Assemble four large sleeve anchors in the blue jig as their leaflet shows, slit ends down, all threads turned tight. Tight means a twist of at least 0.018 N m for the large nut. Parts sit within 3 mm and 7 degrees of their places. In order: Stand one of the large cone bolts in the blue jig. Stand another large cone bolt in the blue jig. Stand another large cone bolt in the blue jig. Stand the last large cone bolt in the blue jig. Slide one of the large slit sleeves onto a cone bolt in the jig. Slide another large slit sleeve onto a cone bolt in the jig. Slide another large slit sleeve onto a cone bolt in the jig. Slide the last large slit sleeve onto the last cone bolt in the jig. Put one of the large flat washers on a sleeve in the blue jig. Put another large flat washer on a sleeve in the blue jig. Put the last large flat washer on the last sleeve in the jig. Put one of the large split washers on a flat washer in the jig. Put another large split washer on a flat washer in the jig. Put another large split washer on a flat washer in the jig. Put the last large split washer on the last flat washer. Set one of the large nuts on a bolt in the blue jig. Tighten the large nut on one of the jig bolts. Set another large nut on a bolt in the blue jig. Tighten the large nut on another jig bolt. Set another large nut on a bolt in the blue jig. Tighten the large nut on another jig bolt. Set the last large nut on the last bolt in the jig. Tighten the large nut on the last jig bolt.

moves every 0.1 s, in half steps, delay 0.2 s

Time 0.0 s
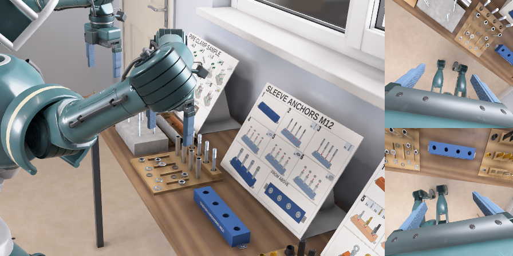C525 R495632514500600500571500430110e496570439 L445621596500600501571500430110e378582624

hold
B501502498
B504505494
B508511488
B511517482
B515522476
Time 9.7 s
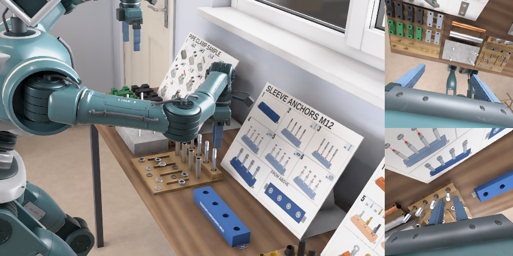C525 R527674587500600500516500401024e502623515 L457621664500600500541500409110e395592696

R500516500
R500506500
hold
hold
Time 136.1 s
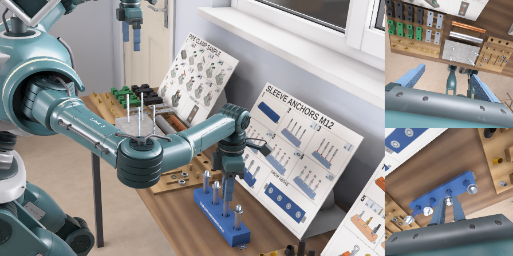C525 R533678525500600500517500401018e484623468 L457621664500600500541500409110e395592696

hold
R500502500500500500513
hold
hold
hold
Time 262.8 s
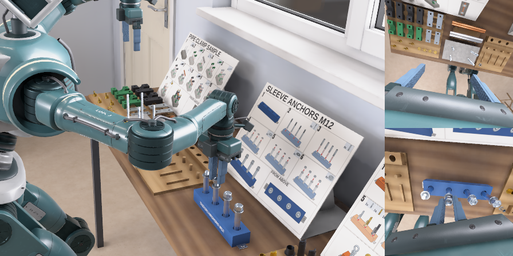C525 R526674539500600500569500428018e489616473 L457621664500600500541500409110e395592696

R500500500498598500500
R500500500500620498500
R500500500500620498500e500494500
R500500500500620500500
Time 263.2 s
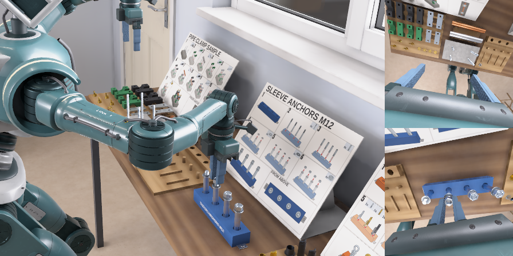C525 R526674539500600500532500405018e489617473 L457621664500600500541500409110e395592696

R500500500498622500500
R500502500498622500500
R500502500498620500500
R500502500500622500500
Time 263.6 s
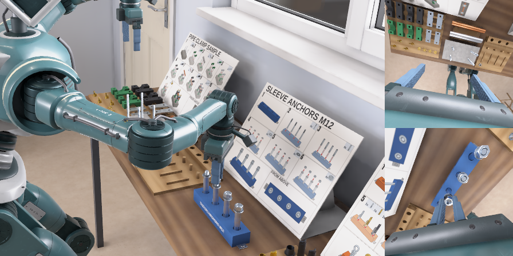C525 R526674539500600500448500415018e489616473 L457621664500600500541500409110e395592696

R500502500498622500500
R500502500498622500500e500494498
R498502500498620500500
R498502500498622500500
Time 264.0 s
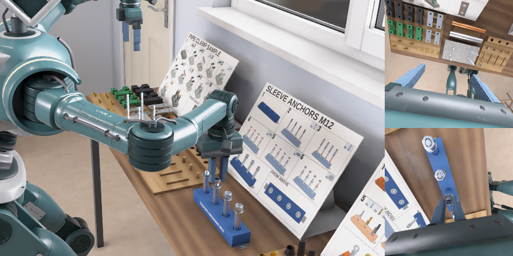C525 R526674539500600500401500485018e489617473 L457621664500600500541500409110e395592696

R500502500498622500500
R500502500500622500500
R500502500500622500500
R500502500500620500500
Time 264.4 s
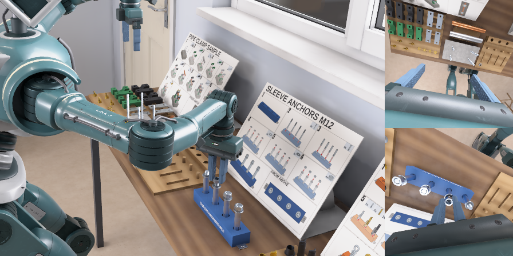C525 R526674539500600500425500567018e489617473 L457621664500600500541500409110e395592696

R500500500498620500500
R500500500498622500500e500498500
R500500500500622500500
R500502500500622500500
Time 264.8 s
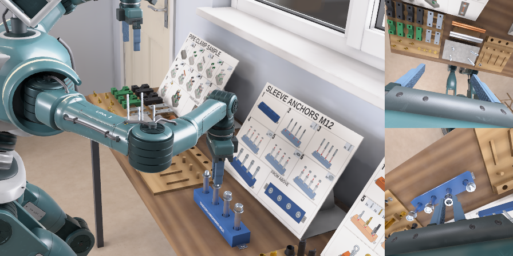C525 R526674539500600500503500600018e489618473 L457621664500600500541500409110e395592696

R500502500500622500500
R500502500498622500500
R500502500498622500500e500494498
R500502500500620500500
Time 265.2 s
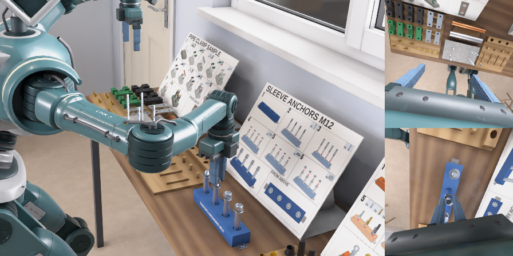C525 R526674539500600500579500562018e489618473 L457621664500600500541500409110e394592696

R500502498500614500500
R500500500500574500500
R500500500
R500500500500504500500
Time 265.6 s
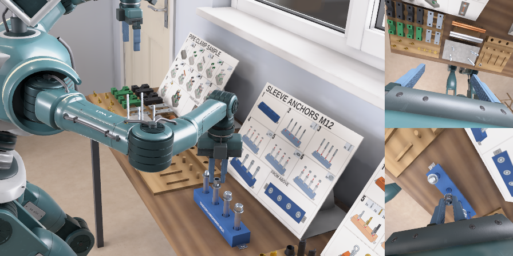C525 R526674539500600500599500485018e489618473 L457621664500600500541500409110e395592696

hold
R500500500500500500510
R500500500500500500508
hold
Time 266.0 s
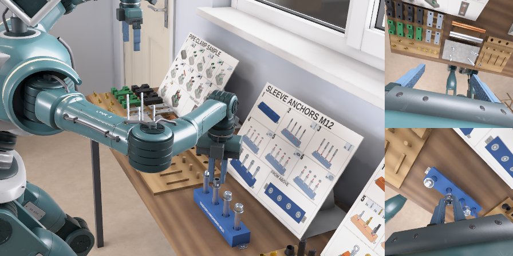C525 R526674539500600500598500479019e489618473 L457621664500600500541500409110e395592696

hold
R500500500500492500500
R500500500500452500500
R500500500500408500500
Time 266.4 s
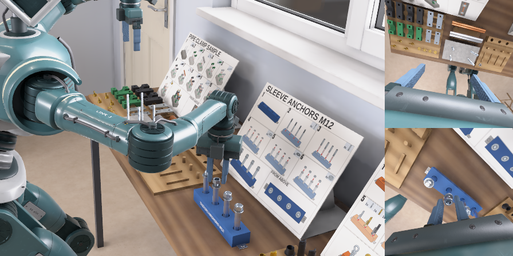C525 R526674539500600500598500481026e489618473 L457621664500600500541500409110e395592696

R500500502500382500500
R500500502502378500500
R500500500502378502500
R500500498500380500500e500490498
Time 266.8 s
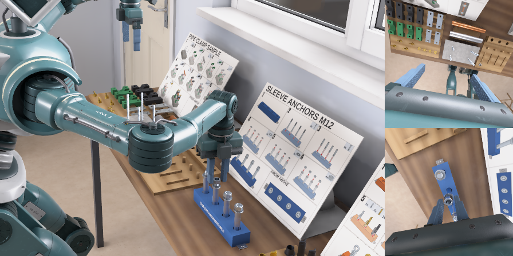C525 R526674539500600500585500553026e489618473 L457621664500600500541500409110e395592696

R500500500500378500500
R500498500500378500500
R500500500502380502500
R500500500502380500500
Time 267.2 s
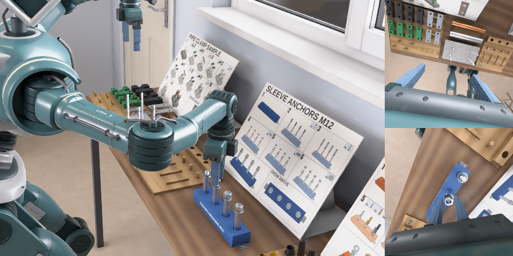C525 R526674539500600500514500599026e489617473 L457621664500600500541500409110e395592696

R500500500502380500500
R500500500500378500500
R500500500500378500500
R500500500500380500500e500490498
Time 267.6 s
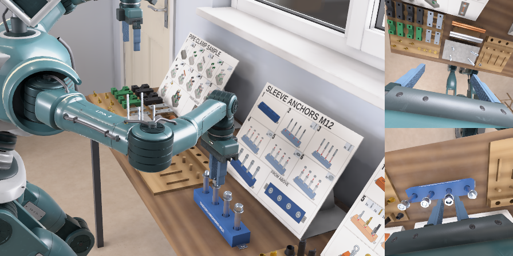C525 R526674539500600500433500574026e489618473 L457621664500600500541500409110e395592696

R500500500500380500500
R500500500502378502500
R500500500500378502500
R500500500500378500500
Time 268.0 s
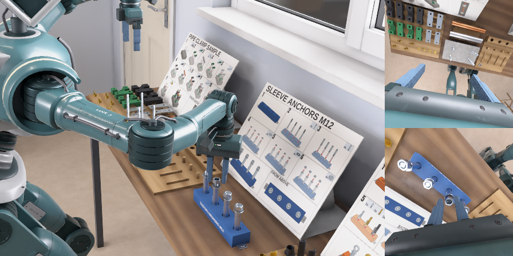C525 R526674539500600500400500497026e489617473 L457621664500600500541500409110e395592696

R500498502502378500500
R500500500502378502500
R500500500500378502500
R500500500500378500500e500490498
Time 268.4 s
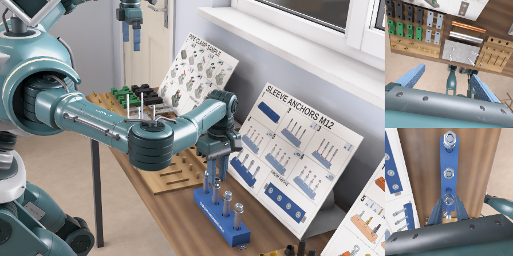C525 R526674539500600500438500421026e489617473 L457621664500600500541500409110e395592696

R500500500502380500500
R500500498500388500500
R500500500500426500500
hold
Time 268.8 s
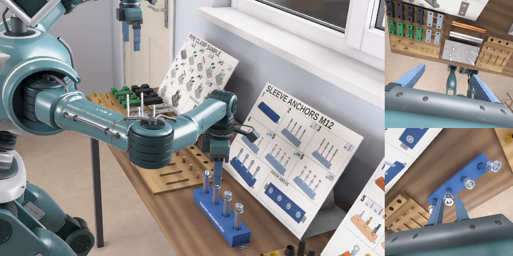C525 R526674539500600500519500402026e489616473 L457621664500600500541500409110e395592696

R500500500
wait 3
R500500500500500500474
hold
hold
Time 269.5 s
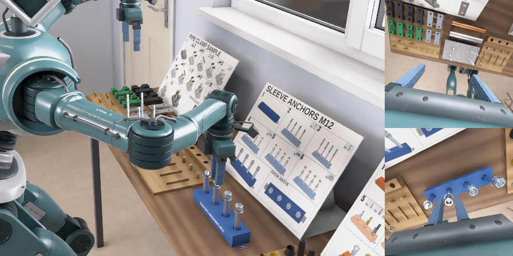C525 R526674539500600500531500405026e489616473 L457621664500600500541500409110e395592696

hold
hold
hold
R500500500500526500500
R500500500498572500500
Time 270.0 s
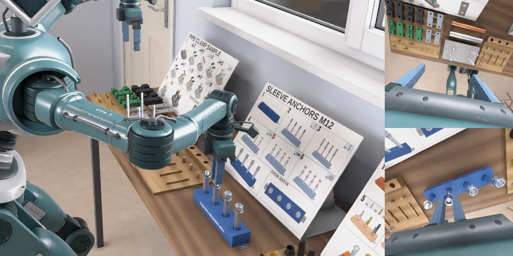C525 R526674539500600500531500405018e489616473 L457621664500600500541500409110e395592696

R500500500498606500500
R500500500500620500500
R500500500500620500500
R500502500500622500500e500498500
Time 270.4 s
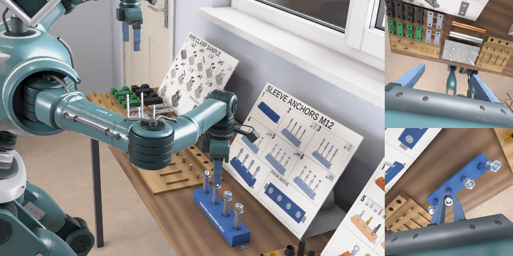C525 R526674539500600500477500403018e489617473 L457621664500600500541500409110e395592696

R500502500498622500500
R500502500498622500500
R500502500498622500500
R500502500500620498500
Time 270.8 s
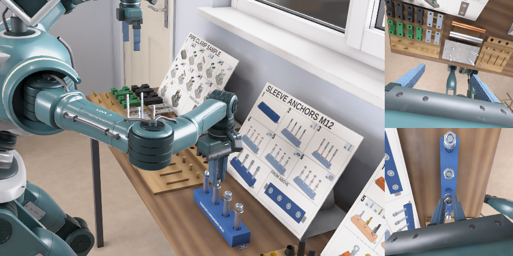C525 R526674539500600500411500455018e489617473 L457621664500600500541500409110e394591696

R500502500500620498500e500500500
R500502500500622500500
R500502500500622500500
R500502500498622500500
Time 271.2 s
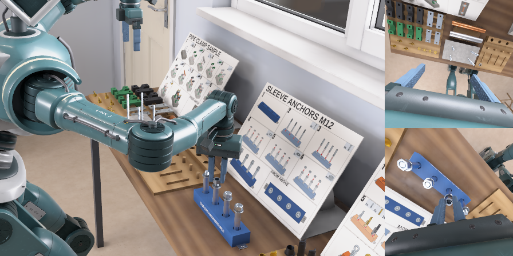C525 R526674539500600500408500539018e489617473 L457621664500600500541500409110e394592696

R500502500498620500500e500494498
R500502500500620500500
R500502500500622500500
R500502500498622500500
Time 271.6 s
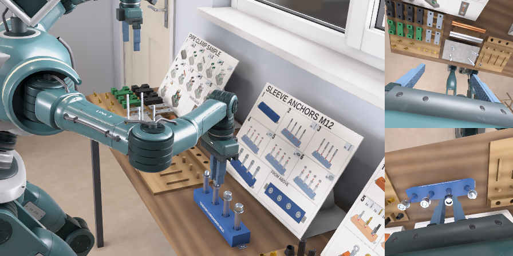C525 R526674539500600500471500596018e489617473 L457621664500600500541500409110e395592696

R500502500498620500500
R500502500498622500500
R500502500500622498500
R500502500500622498500
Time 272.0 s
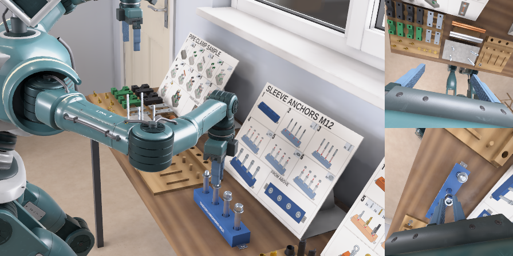C525 R526674539500600500554500584018e489618473 L457621664500600500541500409110e395592696

R500502500500620500500e500498500
R500502500500620500500
R500502500500596500500
R500502500500550500500
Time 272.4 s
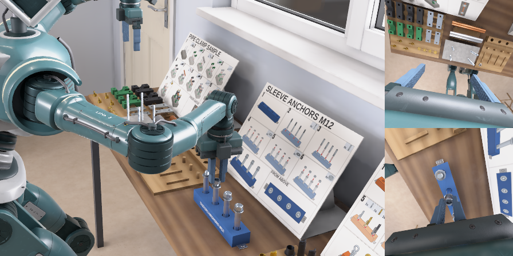C525 R526674539500600500599500512018e489618473 L457621664500600500541500409110e395592696

hold
hold
R500502500500498500510
R500502500500498500508
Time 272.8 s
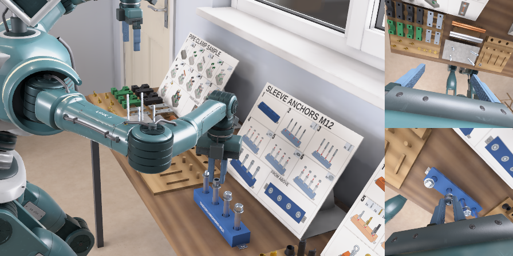C525 R526674539500600500598500479018e489618473 L457621664500600500541500409110e395592696

hold
R500500500500500500500
R500500500500492500500
R502500500500452500500
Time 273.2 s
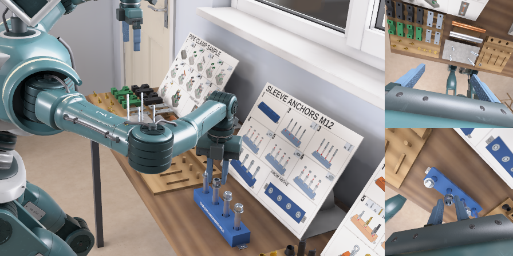C525 R526675539500600500598500480026e489618473 L457621664500600500541500409110e395592696

R502500500500408500500
R500498500500384500500
R500498500500380500500e500492498
R500500500500378502500
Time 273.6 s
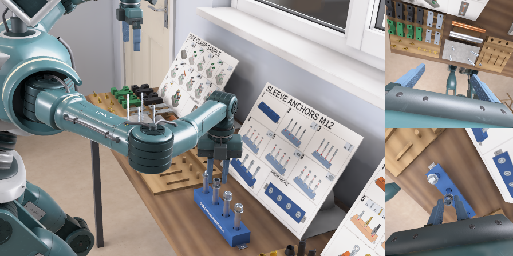C525 R526675539500600500597500523026e489618473 L457621664500600500541500409110e395592696

R500500500502378502500
R500500500502378502500
R500500500502378500500
R500500500500380500500
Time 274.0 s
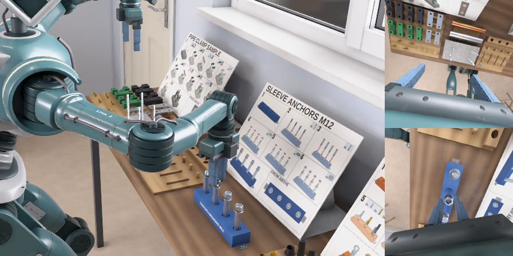C525 R526675539500600500544500590026e489618473 L457621664500600500541500409110e395592696

R500500500500378500500e500492498
R500500500502380500500
R500498500502378500500
R500500500500378500500
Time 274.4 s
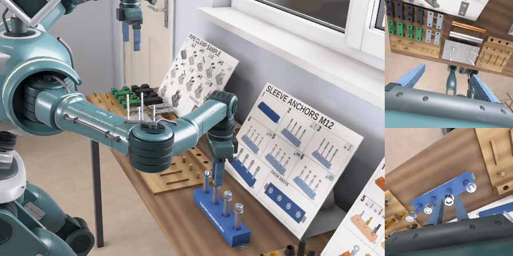C525 R526675539500600500460500592026e489617473 L457621664500600500541500409110e395592696

R500500500500378500500
R500500500500380502500
R500500500502378502500
R500500500502378502500e500496500
